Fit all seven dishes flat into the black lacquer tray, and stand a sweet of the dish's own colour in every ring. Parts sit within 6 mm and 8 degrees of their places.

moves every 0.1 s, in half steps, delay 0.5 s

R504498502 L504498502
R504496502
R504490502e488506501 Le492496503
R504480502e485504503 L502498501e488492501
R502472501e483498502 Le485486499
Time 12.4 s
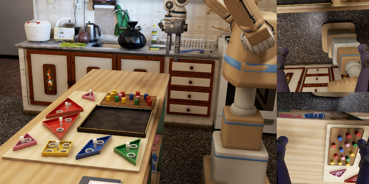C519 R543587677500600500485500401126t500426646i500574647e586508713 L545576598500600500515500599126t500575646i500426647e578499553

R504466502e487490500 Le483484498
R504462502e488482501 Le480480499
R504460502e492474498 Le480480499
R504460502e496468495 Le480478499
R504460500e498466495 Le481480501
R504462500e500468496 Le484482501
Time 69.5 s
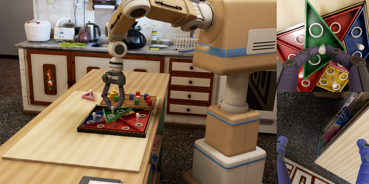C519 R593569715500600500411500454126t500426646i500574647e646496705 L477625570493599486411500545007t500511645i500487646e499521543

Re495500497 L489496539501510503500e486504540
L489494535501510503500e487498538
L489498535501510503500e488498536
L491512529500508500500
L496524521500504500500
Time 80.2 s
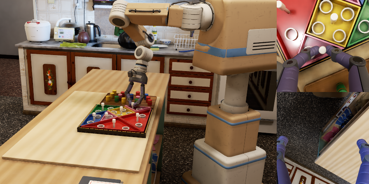C519 R593569715500600500411500454126t500426646i500574647e646496705 L499637611481592465414502552007t500512646i500488646e485536612

Lt500488495i500518492
Lt500501500i500501500
Lt500502500i500498500
L503494499t500504500i500496500
L503488499t500510500i500490500
L503484499t500513500i500487500
L503478499t500510500i500490500
L504472500t500504500
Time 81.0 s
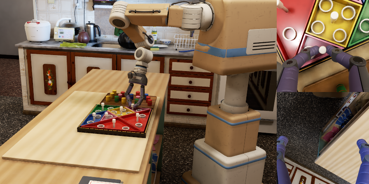C519 R593569715500600500411500454126t500426646i500574647e646496705 L499639611481592465414502552010t500513646i500487647e485537612

L504470505503500499500
L504472513506500497500
L507480538516498490500
L512490565527498487500
L515494584536498483500
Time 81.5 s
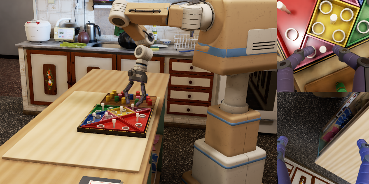C519 R593569715500600500411500454126t500426646i500574647e646496705 L499635611481592465414502551036t500527646i500474647e485535611

L517496592541496478500
L514504577534496482500
L511512553524498488500
L509516527514500494500
L506516510
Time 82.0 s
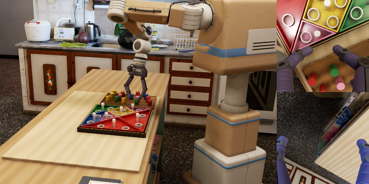C519 R593569715500600500411500454126t500426646i500574647e646496705 L501631621488597478414501551037t500527646i500473647e484531605

L504510500
hold
L503498499
hold
L503498499t500495500i500505500
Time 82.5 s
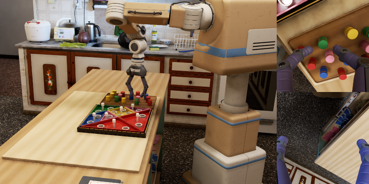C519 R593569715500600500411500454126t500426646i500574647e646496705 L503634637500600500413500550037t500527646i500473647e482533599

L503506499500498500500
L503516499t500495500i500505500
L501520498t500495500i500505500e502520505
L501518498499500502500t500495500i500505500e501524503
L503514499t500495500i500505500e501522503
L503506499t500495500i500505500e501512503
Lt500499499i500502499e500506500
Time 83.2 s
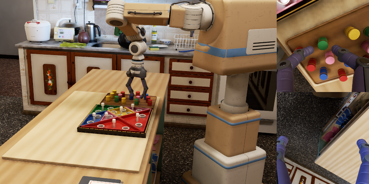C519 R593569715500600500411500454126t500426646i500574647e646496705 L503636637500600500413500549030t500523646i500476647e482534599

Lt500496498i500507497
Lt500493497i500512495
Lt500491497i500513495
hold
L504492500
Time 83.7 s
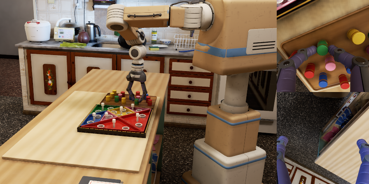C519 R593569715500600500411500454126t500426646i500574647e646496705 L503641637500600499413500549019t500517646i500482647e482539599

L504480500
L503466499
L501450498
L500440496
L487446486
